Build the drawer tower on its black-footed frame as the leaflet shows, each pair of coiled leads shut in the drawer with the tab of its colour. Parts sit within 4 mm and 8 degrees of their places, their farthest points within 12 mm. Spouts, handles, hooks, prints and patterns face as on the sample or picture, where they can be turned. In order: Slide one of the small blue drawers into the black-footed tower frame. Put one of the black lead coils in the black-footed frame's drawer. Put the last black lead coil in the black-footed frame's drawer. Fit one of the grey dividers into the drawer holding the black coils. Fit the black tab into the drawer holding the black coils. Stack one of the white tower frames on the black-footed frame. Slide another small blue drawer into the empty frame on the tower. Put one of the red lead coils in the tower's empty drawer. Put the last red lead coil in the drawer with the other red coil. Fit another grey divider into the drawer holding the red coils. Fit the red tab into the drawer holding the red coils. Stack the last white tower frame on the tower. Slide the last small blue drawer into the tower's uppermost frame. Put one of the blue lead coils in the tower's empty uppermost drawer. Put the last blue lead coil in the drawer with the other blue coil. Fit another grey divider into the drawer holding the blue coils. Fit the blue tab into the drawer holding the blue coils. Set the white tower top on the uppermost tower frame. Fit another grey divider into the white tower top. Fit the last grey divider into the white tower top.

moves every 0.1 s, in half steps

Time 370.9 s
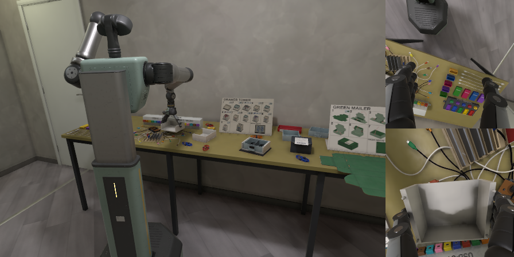C519 R452642696496600498415498553126t500416639i523584641m500583640r477584641e487541640 L328582656500600500401500511126t500576645i523426647m500426647r477426647e367457613

R503450413
R503454415e565476473
R500462426e545464480
R499472445e526464489
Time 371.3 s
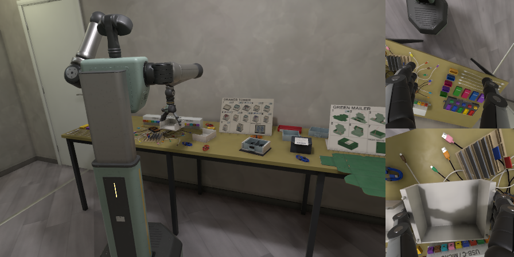C519 R452633680496600498415498553126t500416639i523584641m500583640r477584641e503535634 L328581656500600500401500511126t500576645i523426647m500426647r477426647e367457613

R500484468e514486493
R500492485e504498500
Le500502506
hold
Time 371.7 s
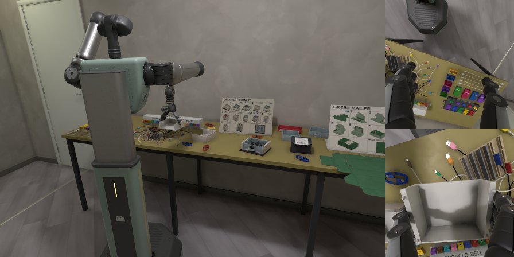C519 R453632677496600498415498553126t500416640i523584641m500583640r477584641e505532633 L328581657500600500401500511126t500576645i523426647m500426647r477426647e368458612

hold
B500498500
B500493500
B499485500
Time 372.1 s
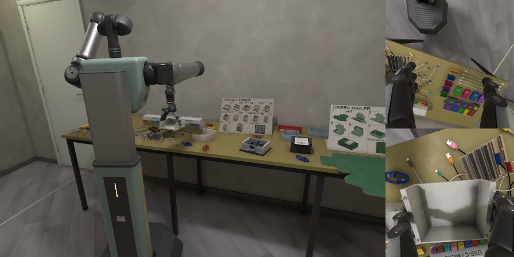C519 R454632677496600497415498552126t500416640i523584641m500583640r477584641e506532633 L329582656500600500401500511126t500576645i523426647m500426647r477426647e369457613

B498477500
Rt500530510i500482507m500488505r500481507 B498468500
B498461500
B498455500
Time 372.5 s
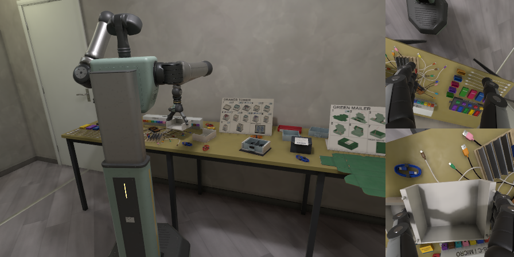C519 R469632674496600497415498552126t500416639i523584641m500584640r477584640e519532630 L344582654500600500401500511126t500576645i523426647m500426647r477426647e382457610

B497449500
B497444500
B496440501
B496437500
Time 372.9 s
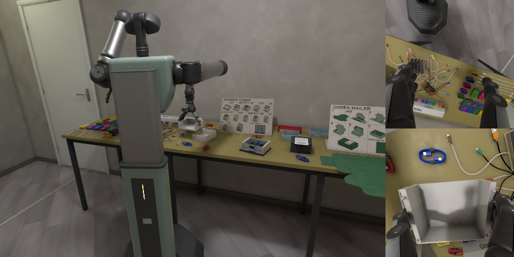C519 R493632670496600497415498552126t500416639i523584641m500584640r477584640e542532626 L368582649500600500401500511126t500576645i523426647m500426647r477426647e405457607

B496433500
B496432500
B496431500
B496432500
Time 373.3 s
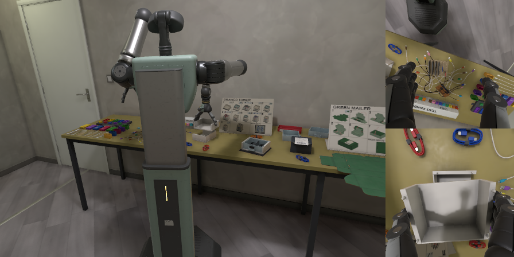C519 R522632665496600497415498552126t500416639i523584641m500584640r477584640e571532621 L398581644500600500401500511126t500576645i523426647m500426647r477426647e434457601

B497433500
B497436500
B497440500
B496444500
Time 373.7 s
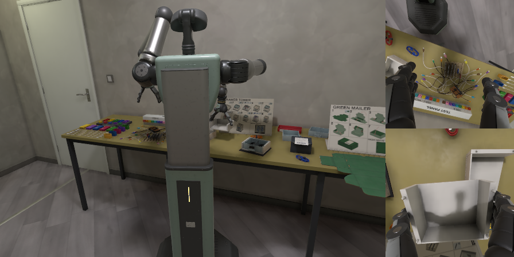C519 R550632661496600497415498552126t500416639i523584641m500584640r477584640e599532617 L425581640500600500401500511126t500576645i523426647m500426647r477426647e461457597

B497448500
B497453500
B498460500
B498468500
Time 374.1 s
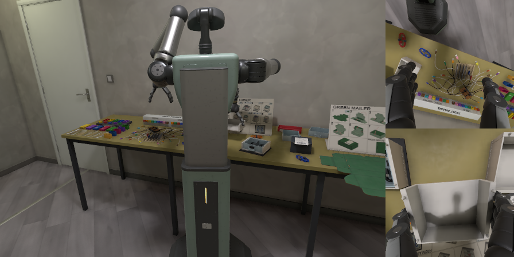C519 R569632657496600498415498552126t500416639i523584641m500584640r477584640e619532613 L444581637500600500401500511126t500576645i523426647m500426647r477426647e482457594

B499475500
B499482500
B499491500
hold
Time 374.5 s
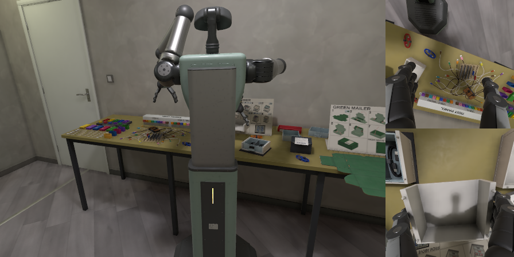C519 R575632656496600497415498552126t500416639i523584641m500584640r477584640e627532612 L451581636500600500401500511126t500576645i523426647m500426647r477426647e490457592

hold
Rt500529510i500481507r500480508
hold
hold
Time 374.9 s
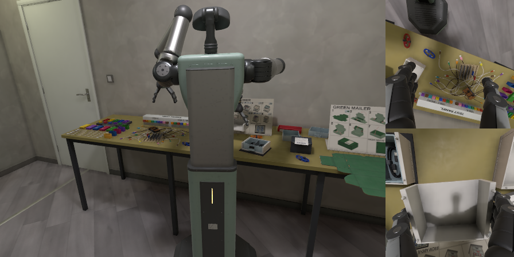C519 R574632656496600497415498552126t500416639i523583641m500583640r477584641e627532612 L450582636500600500401500511126t500576645i523426647m500426647r477426647e490457592

R510498480
R519500460500502500500
R530502437500504500500
R541502417500506500500
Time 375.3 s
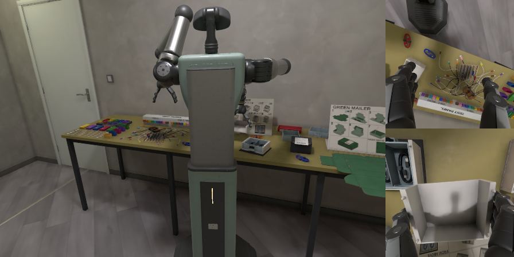C519 R579633646496600498416498554126t500416639i523583641m500583640r477583641e633532608 L450582636500600500401500511126t500576645i523426647m500426647r477426647e490457592

R545504406500508500500
R549506401500506500500e564500440
R549506401500506500500
R548504405500506500500
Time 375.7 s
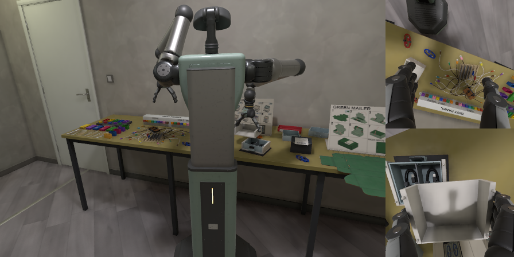C519 R590635626496600498419497558126t500416639i523583641m500583640r477583641e648533594 L450581635500600500401500511126t500576645i523426647m500426647r477426647e490457592

R546504404498506499500
R543504412498506499500
R533504429
R522502453500504500500
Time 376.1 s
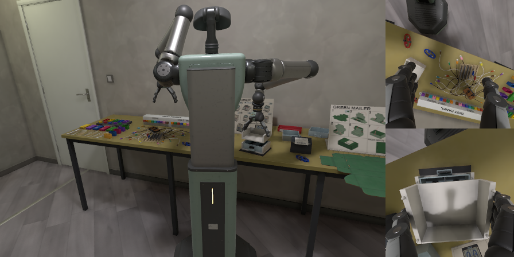C519 R599636609495600498421498561126t500416639i523583641m500583640r477583641e658535578 L450581635500600500401500511126t500576645i523426647m500426647r477426647e490457592

R510498476
hold
hold
hold
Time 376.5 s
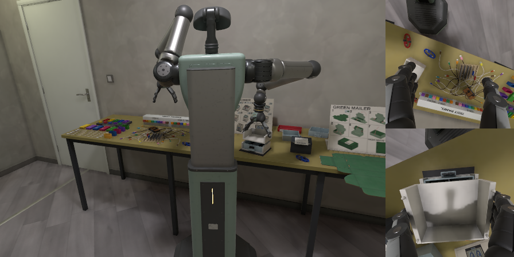C519 R599636607495600498421498562126t500416639i523583641m500583640r477583641e660535574 L450582636500600500401500511126t500576645i523426647m500426647r477426647e490458592

hold
hold
hold
hold
R496498498
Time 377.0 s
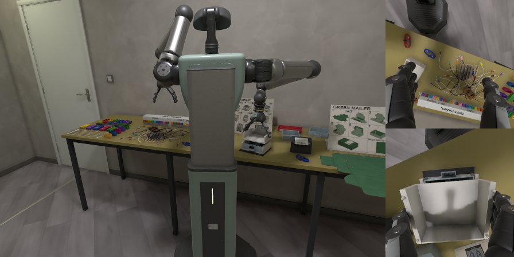C519 R600636607495600498421498562126t500416639i523583641m500583640r477583641e660535574 L450581635500600500401500511126t500576645i523426647m500426647r477426647e490458592

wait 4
Rt500528510m500489505r500480508
hold
hold
R493502495
R490506492
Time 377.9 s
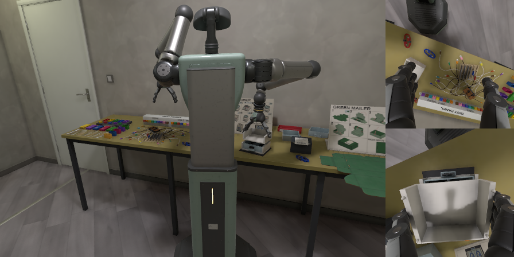C519 R599637607495600498421498562126t500415639i523583641m500583640r477583641e660535575 L450581636500600500401500511126t500576645i523426647m500426647r477426647e490458592

R490508492
R492510492
R494512493
R497512497
